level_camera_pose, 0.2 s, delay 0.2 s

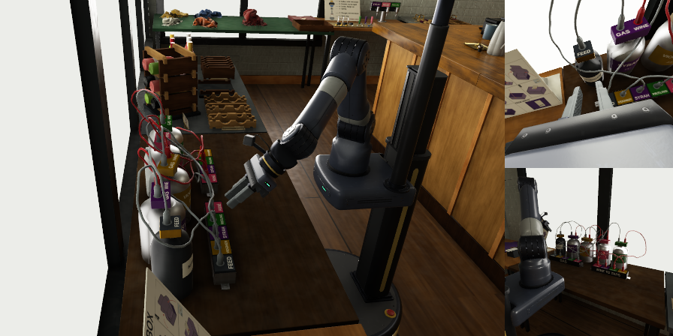R -17 600 896, -70 70 -12, -18 0 98, 28. Base. Camera 891, 3 49 87, 100 -6 0
R496650474430570488482500598028 B500500500

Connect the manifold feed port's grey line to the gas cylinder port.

R521649479430571488483499598028
